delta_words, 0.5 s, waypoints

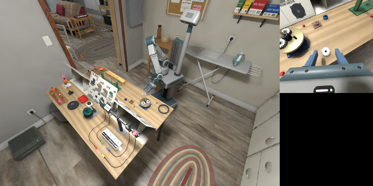R 60 931 940, -66 70 -28, -39 0 92, 56. Base. Camera 1811, -1 72 69, 100 1 0

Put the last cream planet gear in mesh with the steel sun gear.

R left 19 down 42 near 13 ccw 6 tipleft 1 B500500500
